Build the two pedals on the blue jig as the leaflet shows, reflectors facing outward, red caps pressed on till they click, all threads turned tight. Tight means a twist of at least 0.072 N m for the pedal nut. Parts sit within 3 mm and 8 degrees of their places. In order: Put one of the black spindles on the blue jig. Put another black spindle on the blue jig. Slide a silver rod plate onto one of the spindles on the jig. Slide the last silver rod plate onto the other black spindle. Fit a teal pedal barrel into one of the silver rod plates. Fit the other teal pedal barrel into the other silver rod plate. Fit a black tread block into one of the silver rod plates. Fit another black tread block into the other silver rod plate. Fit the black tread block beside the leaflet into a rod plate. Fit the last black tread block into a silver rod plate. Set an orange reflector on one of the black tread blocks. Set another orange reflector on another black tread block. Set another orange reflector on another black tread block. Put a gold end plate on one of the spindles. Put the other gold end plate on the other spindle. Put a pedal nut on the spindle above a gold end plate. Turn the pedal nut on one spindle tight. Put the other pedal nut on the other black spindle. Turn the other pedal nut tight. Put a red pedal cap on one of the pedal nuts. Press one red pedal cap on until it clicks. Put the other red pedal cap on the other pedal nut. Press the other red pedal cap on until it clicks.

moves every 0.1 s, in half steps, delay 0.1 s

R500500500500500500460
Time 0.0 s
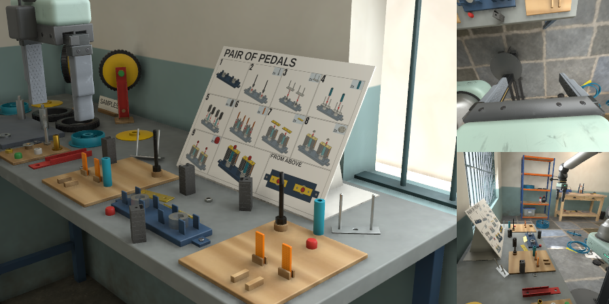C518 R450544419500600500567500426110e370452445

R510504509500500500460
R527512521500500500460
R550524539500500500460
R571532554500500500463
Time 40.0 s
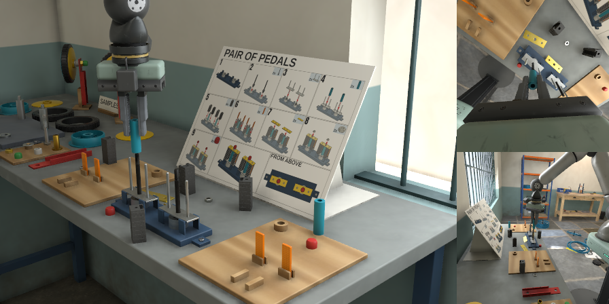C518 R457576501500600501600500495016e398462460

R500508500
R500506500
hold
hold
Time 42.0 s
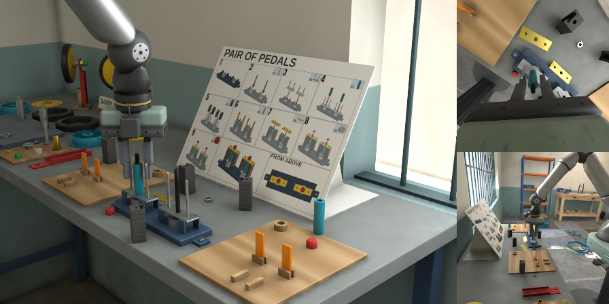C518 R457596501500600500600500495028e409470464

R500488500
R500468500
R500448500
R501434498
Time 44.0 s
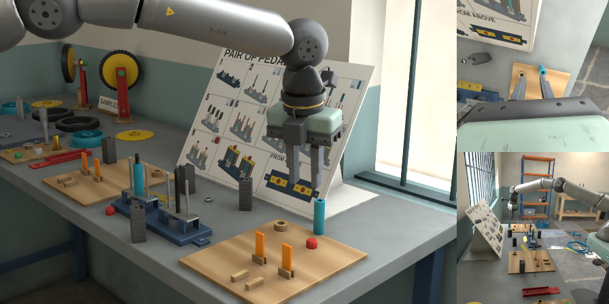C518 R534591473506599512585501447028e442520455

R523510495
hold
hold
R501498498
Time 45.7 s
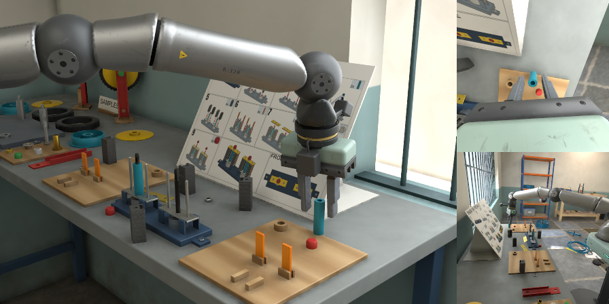C518 R537601472507599512584500446018e444531456

hold
R498496499
R494482500
R487462502501496498500
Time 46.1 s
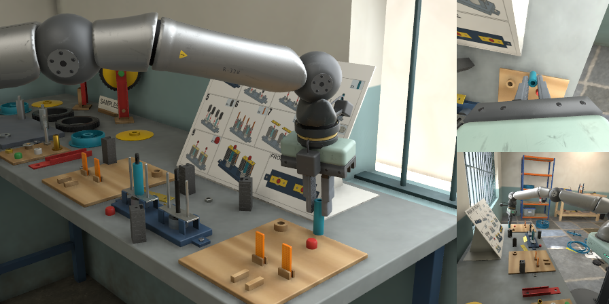C518 R537601472507599512584501446017e444528455

R463450505501490498500
R439446508500486500500
R415442509499480502500
R399442514499472502500
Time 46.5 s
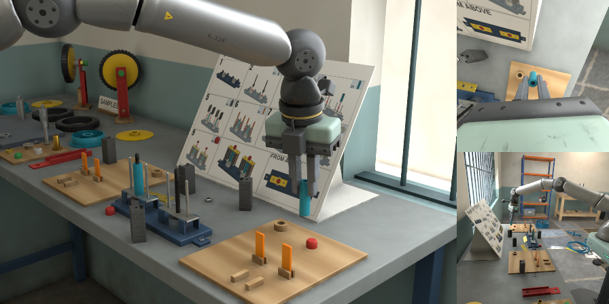C518 R527590473507599513588499453017e435503450

R388444515499468502500
R386448514499468502500e427402472
R386452514499468502500
R386456514501470503500
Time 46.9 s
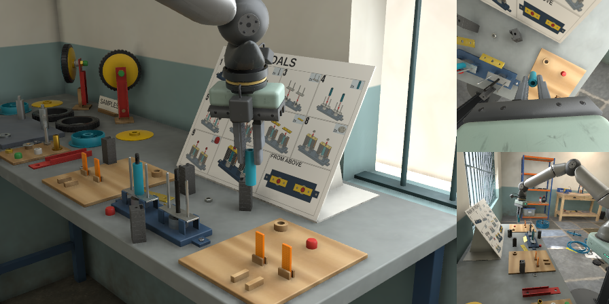C518 R503577476504599513597499475017e419479445

R397466513501474503500
R411478509499480502500
R436494509499488502500
R462508507501494503500
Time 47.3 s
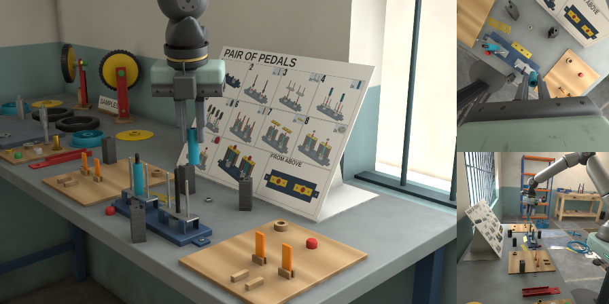C518 R481571478502599514600499493017e405468444

R483510501501496503500
R494504500
hold
hold
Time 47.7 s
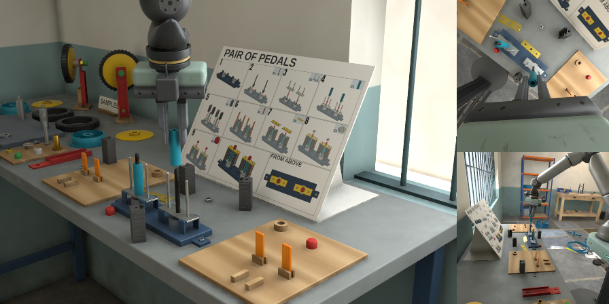C518 R477572479500599514600500495017e405467444

hold
R500502500
R500508500
R500510500
R500510500
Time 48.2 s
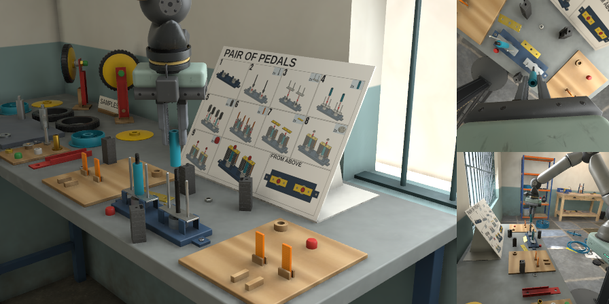C518 R477573479500599514600501495017e405468444

R500510500
R500510500
R500508500
hold
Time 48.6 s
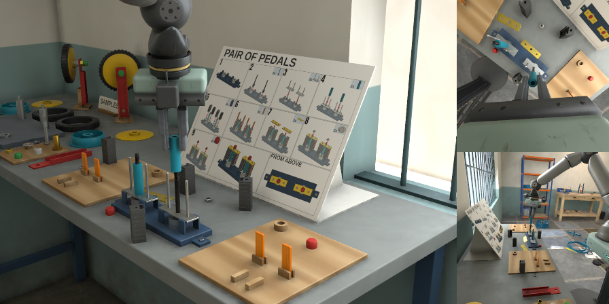C518 R477576479500599514600501495017e406468444

hold
R500520500
R502540501
R502554501
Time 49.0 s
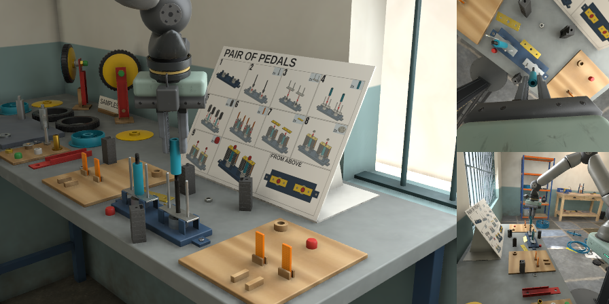C518 R477579479500599514600501495017e408470444

R500560500
R500556500
R500544500
R500528500
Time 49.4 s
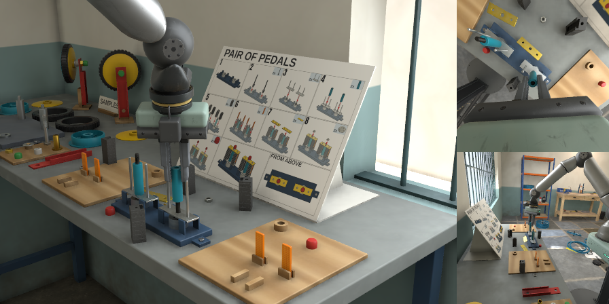C518 R478591479500599514600501495017e414475444

R500516500
R500508500
hold
hold
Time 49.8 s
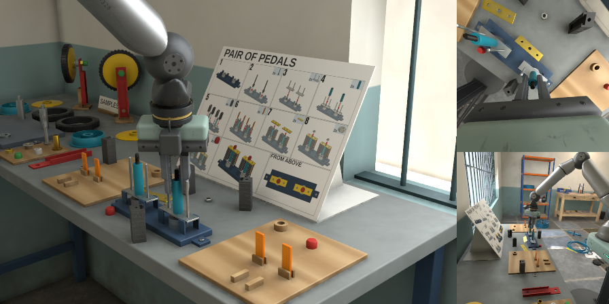C518 R478594479500599514600500495017e415476444

R500500500
hold
hold
hold
R500500500500500500511
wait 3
R500492500
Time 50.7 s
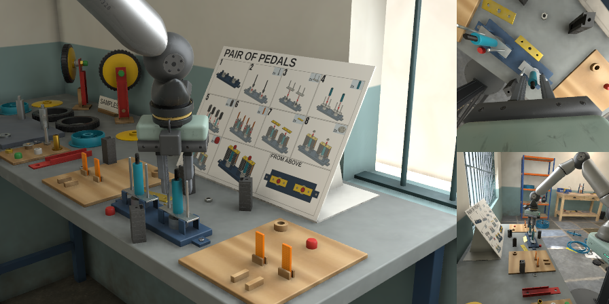C518 R478594479500599514600500495028e415476444

R500470500
R498448499500504500500
R496434499498514499500
R491440495497528501500
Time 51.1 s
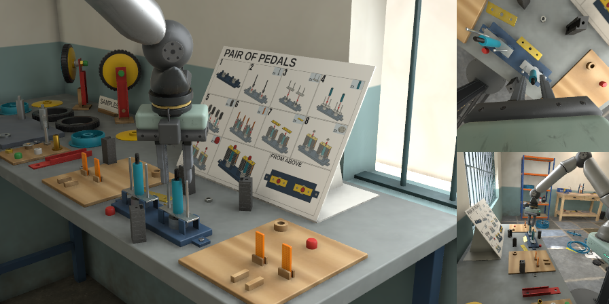C518 R477586479501599514600500492028e409471445

R476468490495548503500
R462500481492568504500
R454526481491586503500
R455544477490596505500
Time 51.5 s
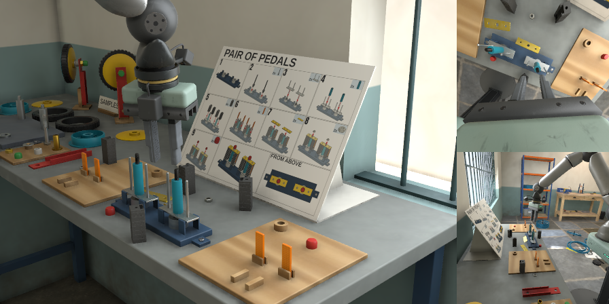C518 R471581476504600508587501451028e402465451

R456554480493598508500
R461552483495586509500
R474540490496558507500
R485528493497532503500
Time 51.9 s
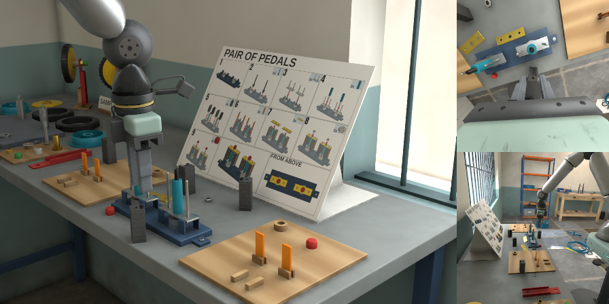C518 R462592472501600501537500407028e403466459

R495512496499514502500
R498502499
hold
hold
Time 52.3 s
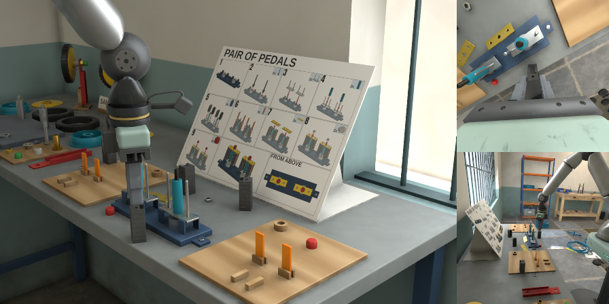C518 R461595471500600500528500404028e404466459

R500514500500502500514
R500528500
R499538502
R500540500
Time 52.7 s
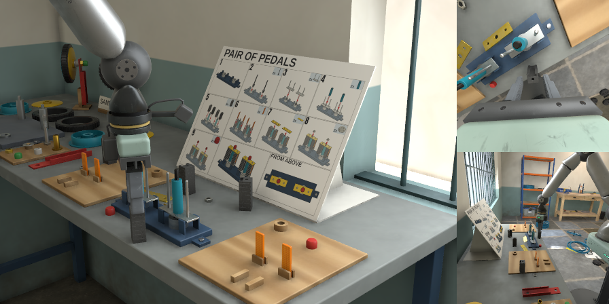C518 R461600471500600500527500404042e407469460

R500532500
R500520500
R500510500
hold
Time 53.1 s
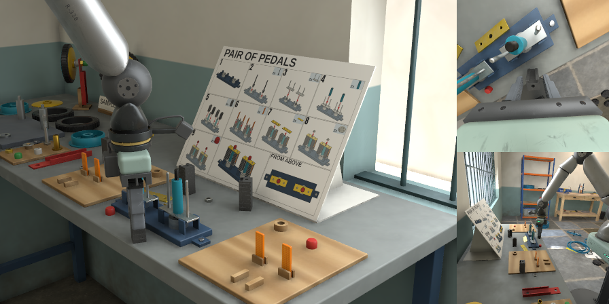C518 R461605471500600500527500404042e411472461

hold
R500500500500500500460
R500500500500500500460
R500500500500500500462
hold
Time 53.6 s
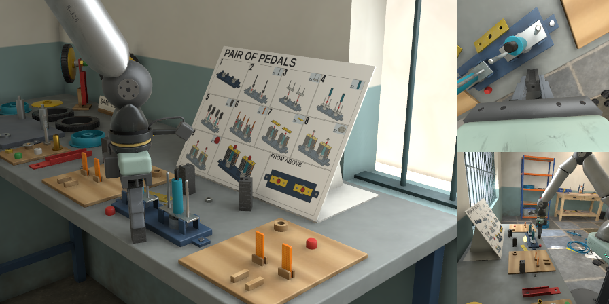C518 R461605471500600500527500404024e411472461

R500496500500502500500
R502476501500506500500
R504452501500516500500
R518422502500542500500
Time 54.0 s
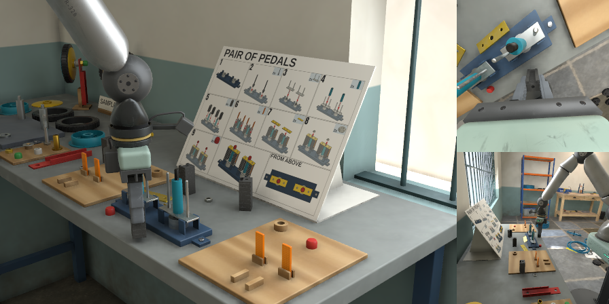C518 R461600471500600500521500402024e407469461

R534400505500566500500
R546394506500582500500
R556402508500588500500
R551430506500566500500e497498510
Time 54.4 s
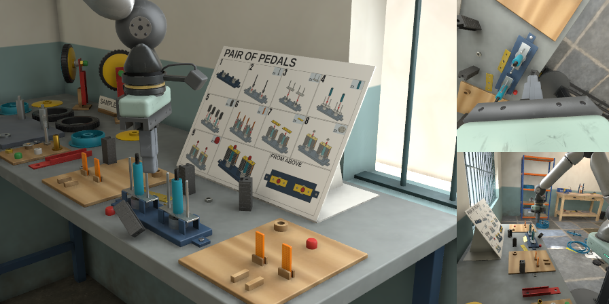C518 R471577473501600500462500407000e399464465

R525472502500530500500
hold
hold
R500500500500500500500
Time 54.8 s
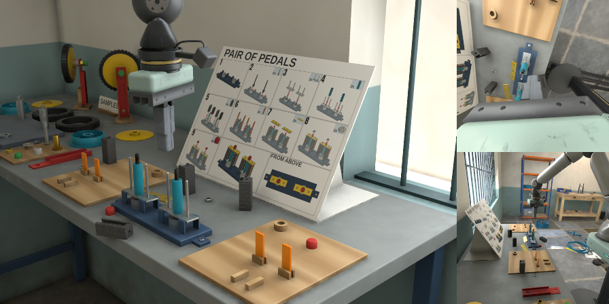C518 R474574473500600500450500413000e400464465

hold
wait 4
R484514503496498494540
R467530504492496485540
R449546507484492472540
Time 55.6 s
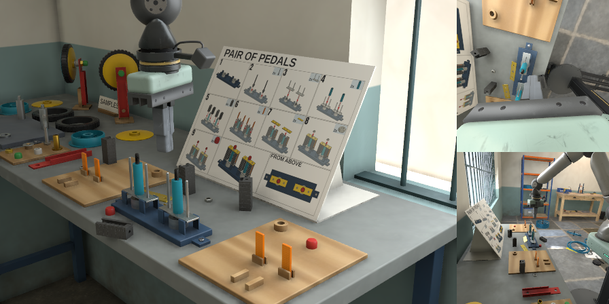C518 R472576473504600498451500413018e397462466

R441556508479490462500
R450546511482492465500
R466530508487494475500
R473526504490494480500
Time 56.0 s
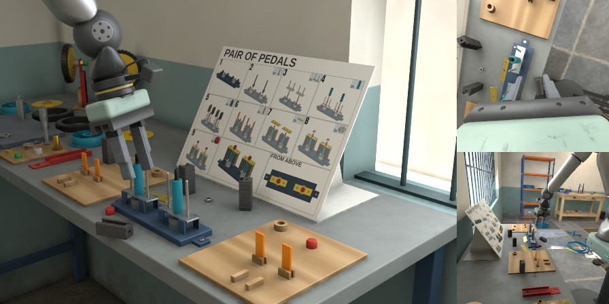C518 R461586475529595486457500410042e387460478

R473526506492494480500
R473526506492496480500
R470528507492496480500
R468532509490494480500
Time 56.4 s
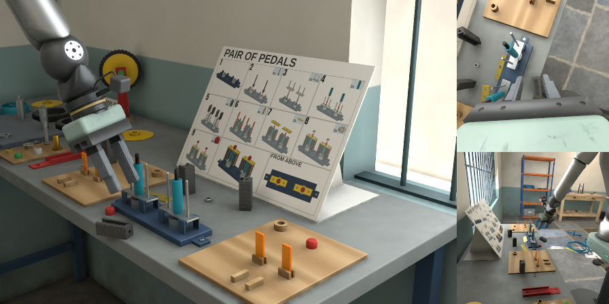C518 R455592476543588482460501408042e379466500

R468532507490494478500
R475528507492496480500
R484522503495498488500e465564575
R493512502497498495500
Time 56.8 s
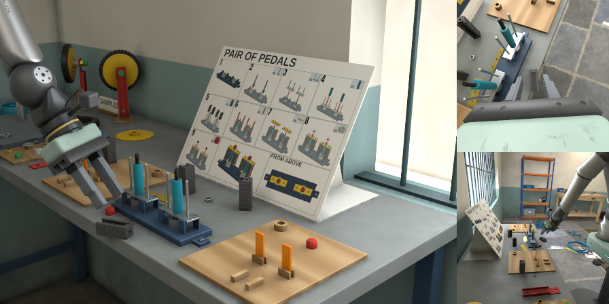C518 R449598477557580478464500407042e369482524

R498504499
hold
hold
R499516502500502500500
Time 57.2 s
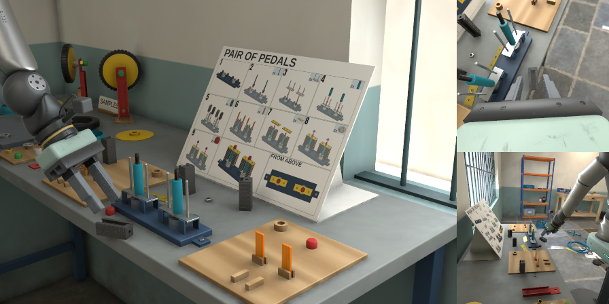C518 R448599477558579478464500407042e368484525

R499532502
R500542500
R500544500
R500538500
